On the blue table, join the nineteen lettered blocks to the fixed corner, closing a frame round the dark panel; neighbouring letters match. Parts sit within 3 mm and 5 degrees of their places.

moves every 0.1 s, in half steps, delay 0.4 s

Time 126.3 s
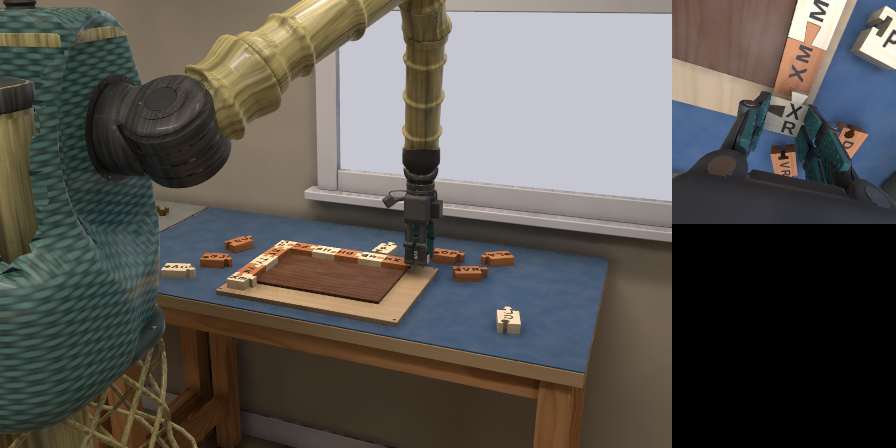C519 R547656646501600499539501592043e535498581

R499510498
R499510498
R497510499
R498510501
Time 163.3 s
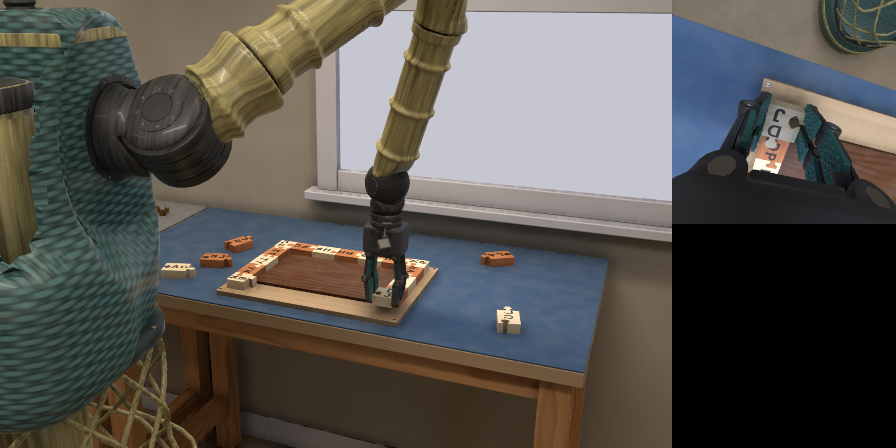C519 R524656593500600500408500539043e546487552

R496510500
R496512500
R496510500
R496510500
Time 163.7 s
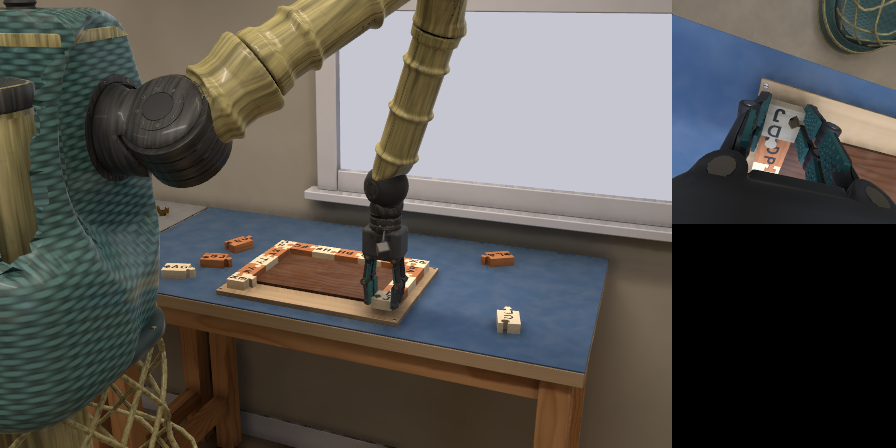C519 R524658594500600500408500540043e546488555

hold
hold
R498498501500500500500
hold
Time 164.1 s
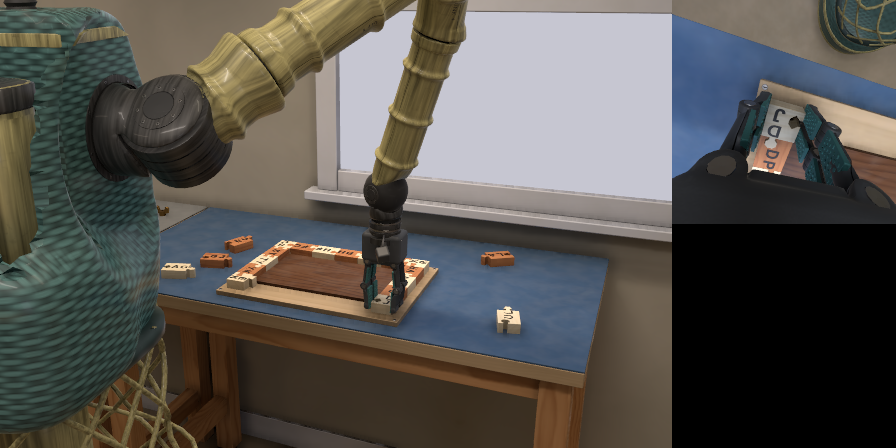C519 R524661593500600500408500540043e546491556

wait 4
R496500502500500500512
hold
hold
hold
R499494498
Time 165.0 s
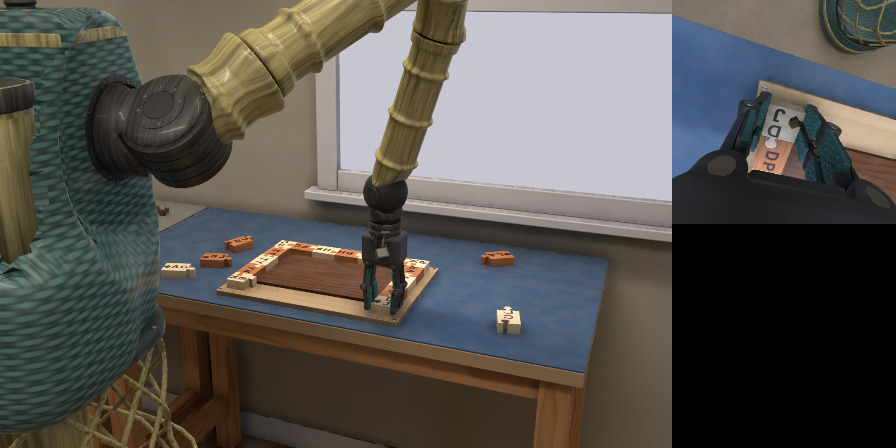C519 R524661594500600499408500540045e546491557

R499478498
R495466502500496500500
R484460509500492500500
R470460522500486500500
